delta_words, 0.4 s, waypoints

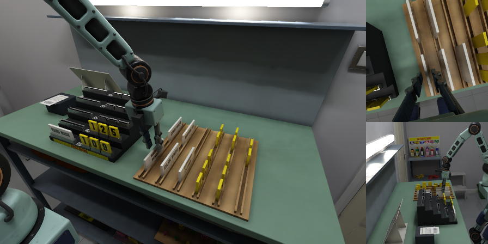R -101 418 513, 7 99 15, 92 -1 -39, 30. Base. Camera 505, 0 53 85, 100 -1 0

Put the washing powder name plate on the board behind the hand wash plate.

R left 1 down 21 tipaway 0 B500500500
